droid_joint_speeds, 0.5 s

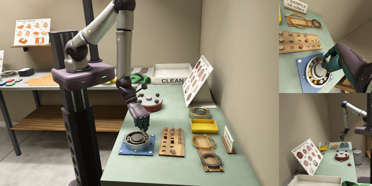R joints -33 55 -13 126 13 -34 17, 445 109 945, 1 0 -100, 100 -3 1, 4, tips 15 32 124, 16 58 126, 7 44 66, -9 40 59, -21 40 53. Torso joints 879. Base. Camera 1113 -409 1461, -74 56 -37, 62 78 -6

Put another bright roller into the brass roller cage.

[0.23, 0.14, 0.00, 0.12, -0.17, -0.26, 0.09, 1.00, 0.000, 0.000, 0.000, 0.000, 0.000, 0.000, 0.000, 0.002, -0.006, -0.002, 0.002, -0.002, -0.001, 0.002, -0.003, 0.000, 0.000, 0.000, 0.000]
